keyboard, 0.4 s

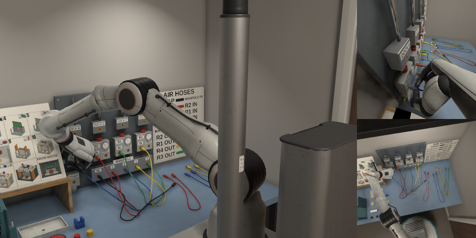R -438 557 1412, -39 85 36, 84 16 51, 0, tips 24 52 155, 26 78 157, 9 64 89, -14 61 80, -31 60 72. Base. Camera 689, 0 25 97, 100 1 0

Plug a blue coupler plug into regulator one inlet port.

> a3 w5
